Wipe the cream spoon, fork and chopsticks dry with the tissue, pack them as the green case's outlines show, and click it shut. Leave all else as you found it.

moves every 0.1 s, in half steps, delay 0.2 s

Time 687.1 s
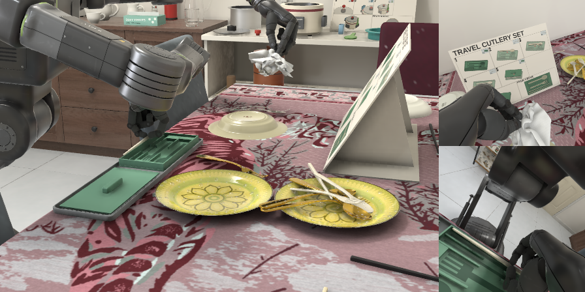C518 R459605577500600500405500533000t518536606i519553608m506545565r490542557l478541552e473551498 L538560616486590460405500533000t518458625i526449626m508452626r490457556l478458551e462525695

hold
hold
hold
Rt499503499
hold
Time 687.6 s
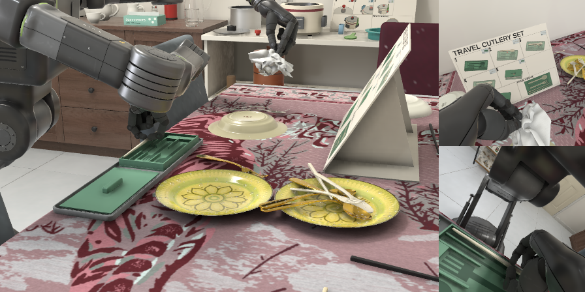C518 R459605577500600500405500533000t518536606i519553608m506545565r490542557l478541552e473551498 L538560616486590460405500533000t518458625i526449626m508452626r490457556l478458551e462525695

hold
hold
hold
hold
hold
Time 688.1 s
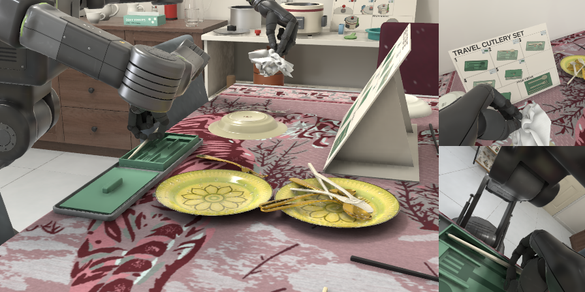C518 R459605577500600500405500533000t517536607i519553608m506545565r490542557l478541552e473551498 L538560616486590460405500533000t518458625i526449626m508452626r490457556l478458551e462525695

hold
hold
hold
hold
hold
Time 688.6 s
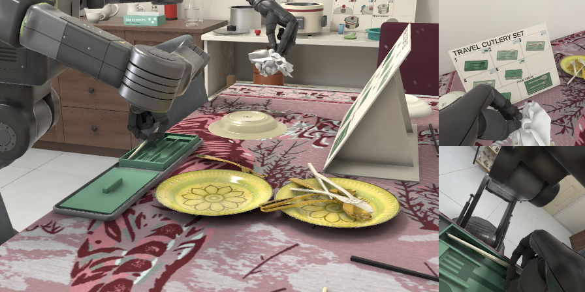C518 R459605577500600500405500533000t517536607i519553608m506545565r490542557l478541552e473551498 L538560616486590460405500533000t518458625i526449626m508452626r490457556l478458551e462525695

hold
hold
hold
hold
hold
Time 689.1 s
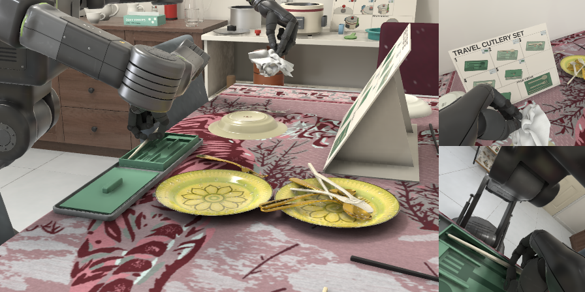C518 R459605577500600500405500533000t517536607i519553608m506545565r490542557l478541552e473551498 L538560616486590460405500533000t518458625i526449626m508452626r490457556l478458551e462525695

hold
Rt501504498
hold
hold
hold
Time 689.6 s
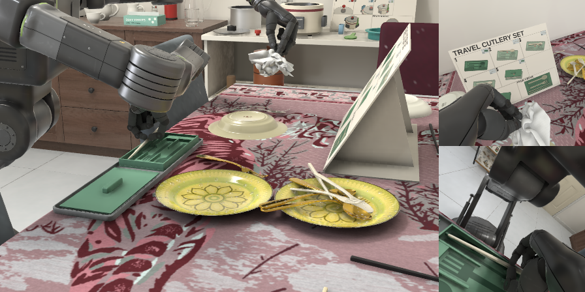C518 R459605577500600500405500533000t517536607i519553608m506545565r490542557l478541552e473551498 L538560616486590460405500533000t518458625i526449626m508452626r490457556l478458551e462525695

hold
hold
hold
hold
hold
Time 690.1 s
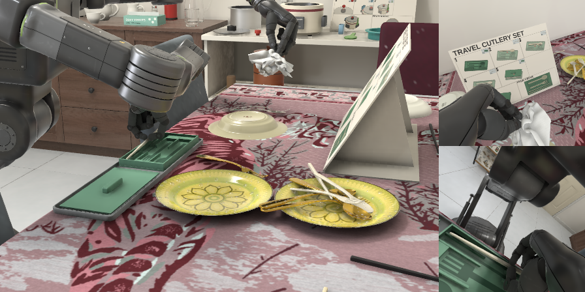C518 R459605577500600500405500533000t517536607i519553608m506545565r490542557l478541552e473551498 L538560616486590460405500533000t518458625i526449626m508452626r490457556l478458551e462525695

hold
hold
hold
hold
hold
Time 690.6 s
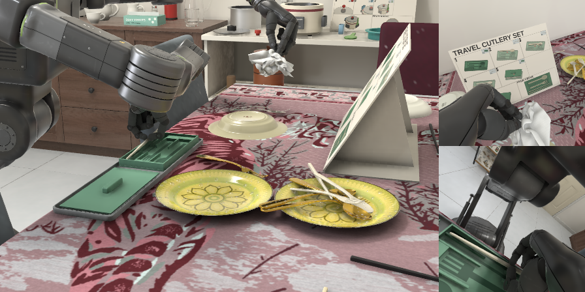C518 R459605577500600500405500533000t517536607i519553608m506545565r490542557l478541552e473551498 L538560616486590460405500533000t518458625i526449626m508452626r490457556l478458551e462525695

hold
hold
hold
hold
hold
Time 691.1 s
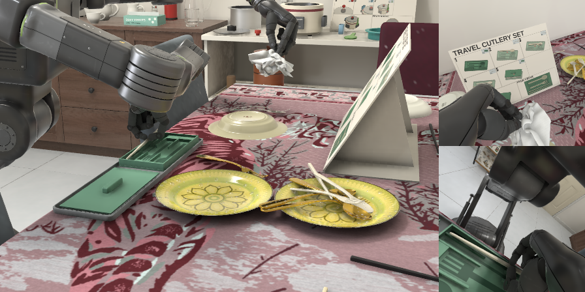C518 R459605577500600500405500533000t517536607i519553608m506545565r490542557l478541552e473551498 L538560616486590460405500533000t518458625i526449626m508452626r490457556l478458551e462525695

hold
hold
hold
hold
hold
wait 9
